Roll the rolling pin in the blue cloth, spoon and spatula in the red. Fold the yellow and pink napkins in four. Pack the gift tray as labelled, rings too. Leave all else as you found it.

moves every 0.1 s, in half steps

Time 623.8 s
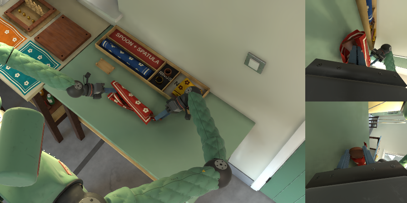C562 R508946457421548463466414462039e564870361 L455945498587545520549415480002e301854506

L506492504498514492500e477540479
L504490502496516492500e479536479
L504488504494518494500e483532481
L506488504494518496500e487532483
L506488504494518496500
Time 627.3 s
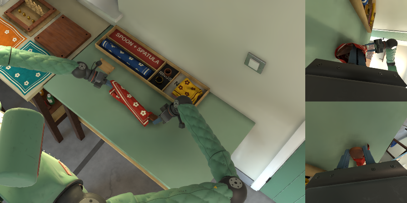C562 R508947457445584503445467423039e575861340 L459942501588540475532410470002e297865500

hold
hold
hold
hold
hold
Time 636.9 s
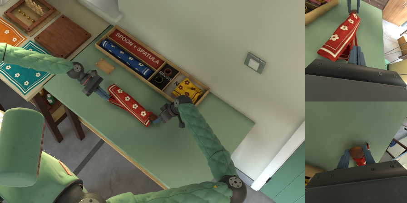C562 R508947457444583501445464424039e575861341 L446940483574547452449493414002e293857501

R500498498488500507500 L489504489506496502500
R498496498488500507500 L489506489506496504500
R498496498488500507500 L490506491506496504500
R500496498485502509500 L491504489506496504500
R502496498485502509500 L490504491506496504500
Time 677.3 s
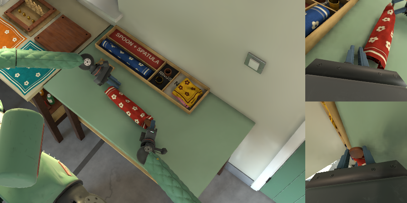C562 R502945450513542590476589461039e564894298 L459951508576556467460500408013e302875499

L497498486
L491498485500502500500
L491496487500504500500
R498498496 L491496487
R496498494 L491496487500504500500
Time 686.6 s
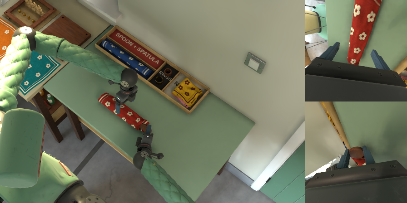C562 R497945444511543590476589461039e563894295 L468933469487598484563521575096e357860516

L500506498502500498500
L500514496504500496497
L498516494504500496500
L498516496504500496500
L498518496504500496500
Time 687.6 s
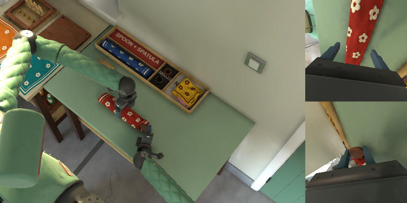C562 R497945444511543590476589461039e563894295 L469943467493599491564511576093e356864515

L498518498504500496500
L498518498504500496500
L498520498
L498522498502500498500
L498522498504500496500
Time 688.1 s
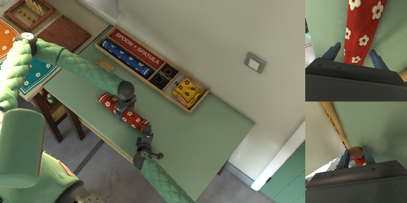C562 R497945444511543590476589461039e563894295 L469950467496600495564507577090e356867513

L498518498
L496508498502500498497
hold
L498498500
L498498500500500500497
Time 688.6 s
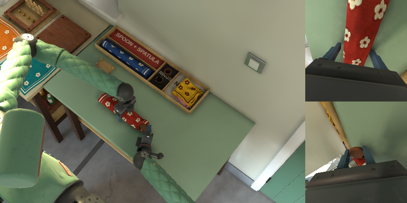C562 R497945444511543590476589461039e563894295 L468952467497600496564505577084e355869513

hold
L498498498500500500497
hold
L500498500500500500497
hold
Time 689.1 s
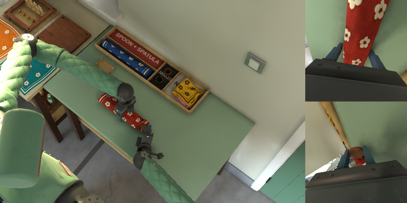C562 R497945444511543590476589461039e563894295 L468952467497600496564505577078e355869513

L498498500500500500497
L498498500498500500500
L498498500498500502497
L498498500498500502500
L500498500498500502497
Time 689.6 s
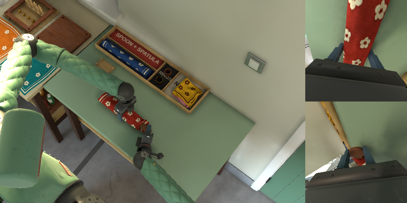C562 R497945444511543590476589461039e563894295 L468952467496600494564507577069e356869513

hold
L500498500498500502497
hold
L498498500498500502497
L498498500498500502500
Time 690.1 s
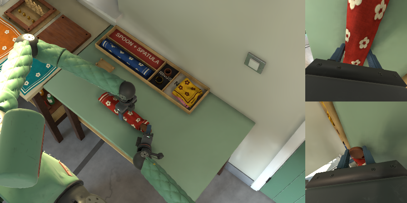C562 R497945444511543590476589461039e563894295 L469952467494600492564510576063e356869513

L500498500498500502497
L500496498498500502500
L498496498498500502497
L498498500
L498498500500500500497
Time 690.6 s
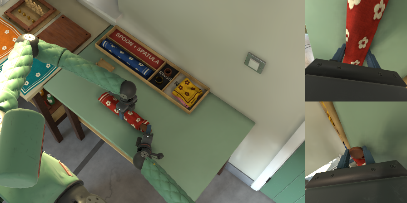C562 R497945444511543590476589461039e563894295 L469952467492599491564512576054e357869513

hold
L500498500500500498497
hold
L498498498500500500497
hold
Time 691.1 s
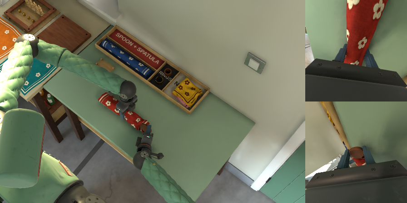C562 R497945444511543590476589461039e563894295 L469952467493599491564512576049e357869513

L498498500500500500497
hold
L498496500500500500497
hold
L498498498500500500497
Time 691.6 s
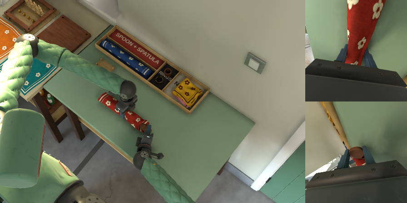C562 R497945444511542590476589461039e563894295 L469952467493599490564512576041e357869513

hold
R498496500500502498500 L498498498500500500497
hold
L498498500500500500497
hold
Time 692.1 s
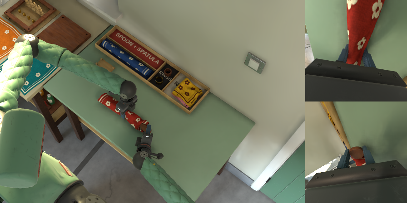C562 R497945444512542590477589461039e563894295 L469952467492599490564512576039e357869513

L498498500500500498497
hold
hold
hold
R500498498
hold
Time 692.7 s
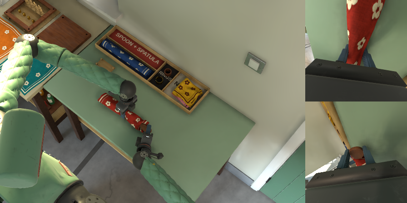C562 R497945444512542590477589461039e563895295 L469952467493599490564512576039e357869513

hold
hold
hold
hold
hold
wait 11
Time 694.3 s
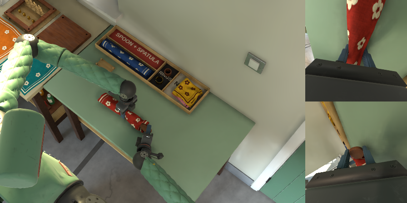C562 R497945444512542590477589461039e563894295 L469952467493599490564512576038e357869513

hold
hold
hold
hold
hold
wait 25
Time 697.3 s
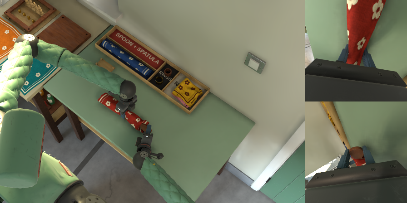C562 R498945444512542590477589461039e563894295 L469952467493599490564512576038e357869513

hold
hold
hold
hold
hold
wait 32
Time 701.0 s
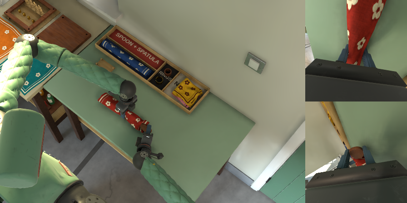C562 R498945444512542590477589461039e563894295 L469952467493599490563512576038e356869513

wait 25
L498498498500500500497
hold
hold
hold
hold
hold
hold
hold
hold
hold
hold
hold
R498498500
hold
hold
hold
hold
hold
hold
hold
hold
hold
hold
hold
hold
hold
hold
hold
hold
hold
R498498500500500500517
hold
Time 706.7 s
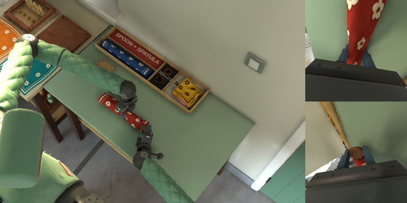C562 R497945444512542590477589461039e563894295 L469952467493599490563512576038e357869513

hold
hold
L500496500502500500497
hold
L498498500
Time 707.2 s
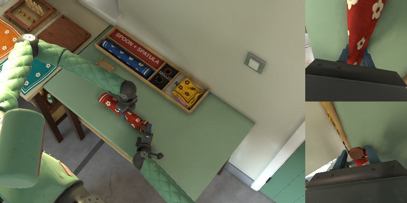C562 R497945444512542590477589461055e563894295 L469952467492599491563512576037e357869513

R501492488 L498498500500500500497e508498500
R504484472 Le508498500
R506478464
R504476462
R504476462 L498498498500500498497
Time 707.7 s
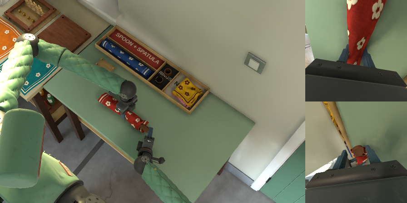C562 R499941436512542590477589461056e564891288 L469952467492599491563512576036e357868513

R504478462
R506478462 L498498500500500500500
R506478464
R503484474
R499492488
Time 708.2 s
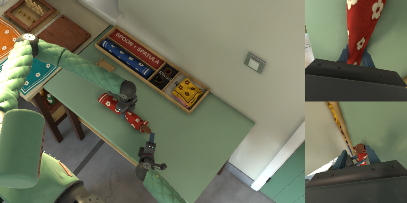C562 R501936427512542590476589461056e565885279 L469952467493599490563512576036e357868513

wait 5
R496498502
hold
R496498500
hold
hold
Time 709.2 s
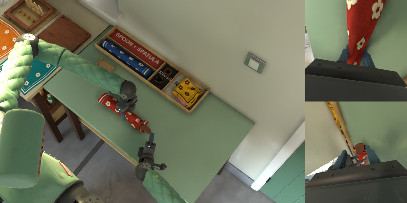C562 R500937427512542590477589461056e565885279 L469952467493599490564512576036e357868513

L498492500502500498500
L498486500504500496500
L496484500506500494500
L496484498506500494497
L498484498506500494500
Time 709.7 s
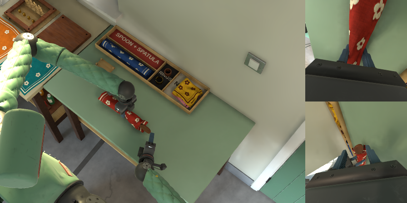C562 R500936427512542590477589461056e565885279 L469950467496600495564507577035e356867513

L498484500506500494497
L498480504508500492497
L498476508511500491497
L499474510511500491500
L499476510511500491497
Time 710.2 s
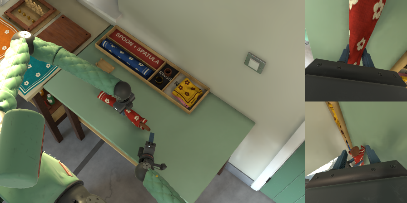C562 R500936427512542590477589461056e565885279 L469945469503600503564495577034e353865514

L497476510511500491500
L497478510511500491500
L500484506508500494497
Le506494502
L498496498500500500497
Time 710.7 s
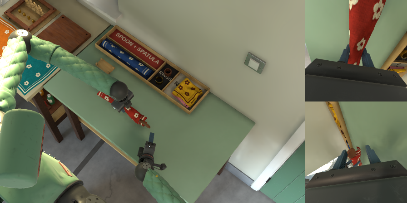C562 R500936427512542590477589461056e565885279 L469941471509599511563486576033e351863515

hold
hold
hold
L499488510500500498500
L501478522502500498500
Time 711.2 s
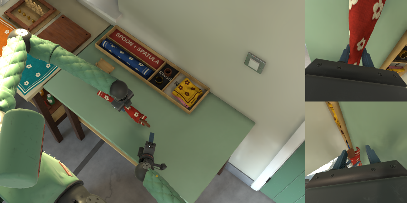C562 R500937427512542590477589461056e565885279 L469939472510599511563485576033e350862515

L501472526502500498500
L499474524502500498500
L499474524502500496500
L501474524504500496500
L501474522504500498497
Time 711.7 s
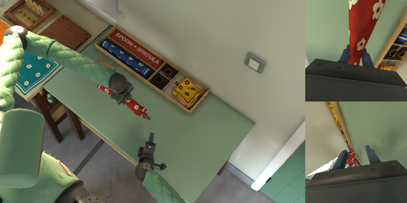C562 R500936427512542590477589461056e565885279 L470933479512598514563482576033e347858516

L503472526502500498500
L502478536502500498500
L499484546502500498500
L501490556504500496500
L502492564504500496500e488486503
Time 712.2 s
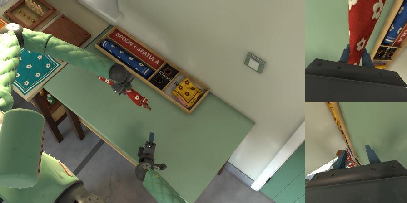C562 R500936427512542590477589461056e565885279 L471929492514598516563479575033e344855517

L502492568504500496500e490486503
L502492568504500496500e490490501
L500494568504500496500e492496500
L500494568504500496497e496496500
L502494568504500496500e496494502
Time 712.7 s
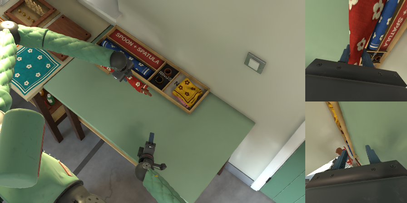C562 R500936428512542590477589461056e565885279 L471928511517597519562474574032e339851517

L504492566504500496500
L502492568504498496500
L502492568504498496497
L502492566504500496500
L502492564504500496497
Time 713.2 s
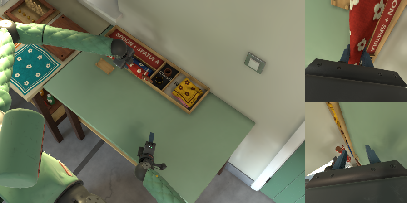C562 R500936428512542590477589461056e565885279 L472927530520595523561470574031e338850517

L505496560504500496500
L507498554504500496497
L509500551504500496500e520502501
L509500551504500496497e524496503
L507500550504500496500e520504501
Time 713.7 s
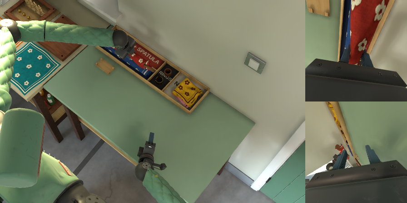C562 R500937428512542590477589461056e565885279 L475928545523594526560466572030e339849517

L507500550504500496497e522508501
L507500550504500498500
L509498549504500498500
L509500551504500496497
L509500551504500496500
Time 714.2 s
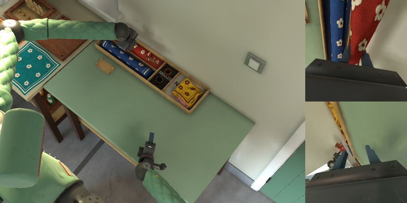C562 R500936428512542590477589461056e565885279 L477929560525592529559462571029e342850518

L507500550504500496497
L509500551504500496500
L508508538504500496500
L507514522
L507518516502500500497
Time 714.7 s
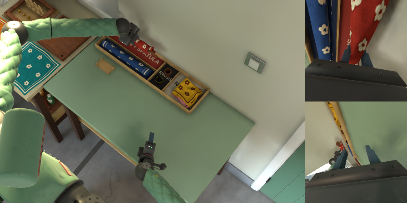C562 R500936428512542590477589461056e565885279 L480932570527591531558459570028e346852518

L507518516
L507520514502500498500
L505520514
L502510508
L500500502
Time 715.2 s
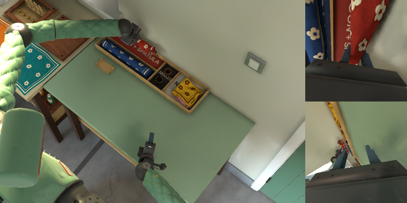C562 R500937428512543590477589461056e565885279 L481938574528591532558458570028e350855517

hold
hold
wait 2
L498504498
L498512498e520506499
L500514500
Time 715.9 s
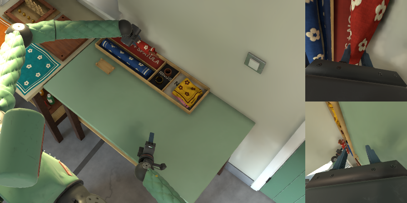C562 R500936428512542590477589461056e565885278 L482940574528591532558458570028e350855517

L500512500
L498514498
L498512498
L498512498
L498512496
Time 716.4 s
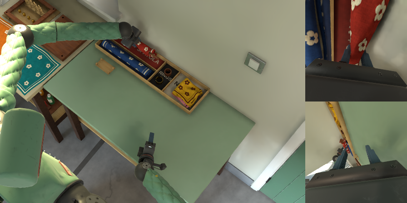C562 R500936428512542590477589461056e565885278 L481944574528591532558458570028e351857517

L496510494
L496510494
L494508494
L494506492
L494506492
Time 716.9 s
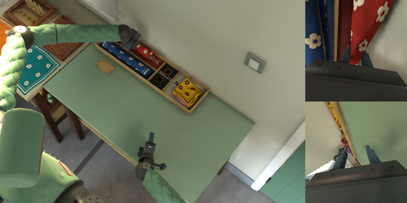C562 R500936428512542590477589461056e565885278 L481948573528591532558458570028e351858516

L494504494
L492502494
L492500492
L492500492
L494500492
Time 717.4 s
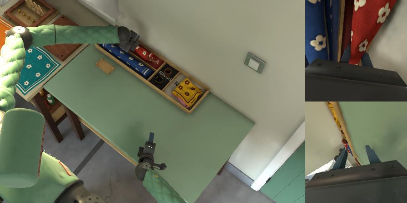C562 R500936428512542590477589461056e565885278 L479949571528591532558458570028e349859516

L496500494
hold
hold
hold
L498496498502498498500
L496496498504496496500
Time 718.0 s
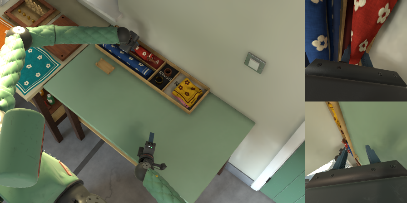C562 R500936428512542590477589461056e565885279 L479949571528590533557457570028e349859516

L496496496
L496496496502498498500
L498496496504496496500
L498496496504496496497
L498496496
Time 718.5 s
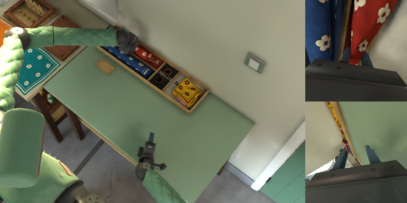C562 R500936428512542590477589461056e565885278 L478949570529588537554453570028e347860515

hold
hold
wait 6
L500494500500500500506
L502494502500500500512
L504494502
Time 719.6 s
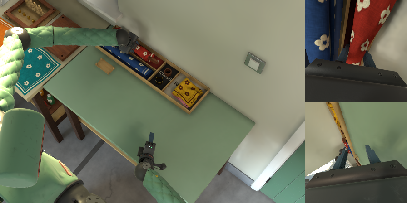C562 R500936428512542590477589461056e565885279 L479949571529588537554453570040e347860515

L504494502500500500503
hold
L500494500
hold
hold
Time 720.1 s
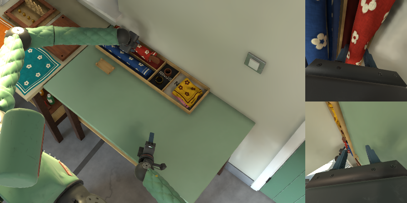C562 R500936428512542590477589461056e565885279 L479948571529588537554453570043e348860516

L496490496
L494484494
L492478492
L493476490500500500503
L491474489e500492502
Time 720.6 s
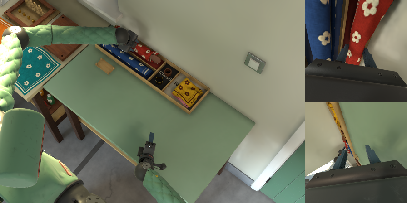C562 R500936428512542590477589461056e565885278 L478944570529588537554453570043e345858516

L491474487500500500515e502486504
L491472489e500490502
L491470487500500500512e500492502
L489468485
L487466485
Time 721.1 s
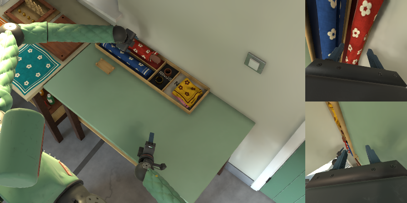C562 R500937428512542590477589461056e565885279 L475937566529588537554453570070e341854517

L487462485
L487460483
L493472490
hold
L500498498
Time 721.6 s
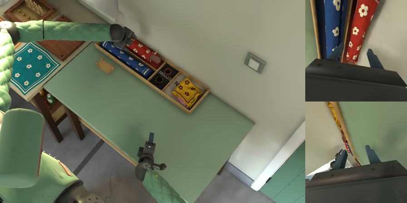C562 R500936428512542590477589461056e565885278 L474931564529588537554453570070e337851517

hold
L496496500
L484492507494504496500
L471488514486508493500
L463488518482508491500
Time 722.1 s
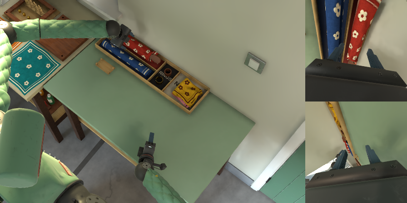C562 R500936428512542590477589461056e565885279 L469929566533589530555456571070e333851516

L463488518482510491500
L467488518484510493500
L467486520484508493500
L467488516482508491500
R500498498 L465486518482508491500
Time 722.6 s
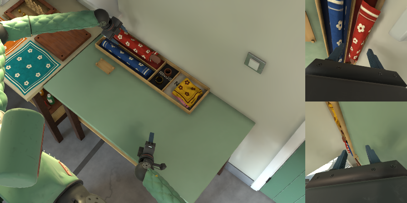C562 R500936428512543590477589461056e565885279 L460927572542590512558463573070e324850515

L467490518484508491500e494504498
L469492518484508491500
L471494518482508491500
L471498520482506493500
L471498522482506493500
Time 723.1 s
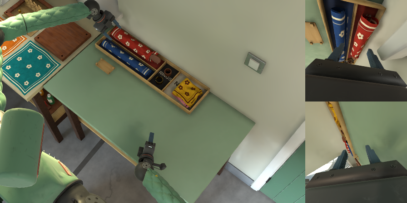C562 R500936428512543590477589461056e565885279 L452926577549587494560470574069e320851513

L473500521482506491500
L466502530482504491500
L460504540480500493500
L459504546480498493500
L470504536482500493500
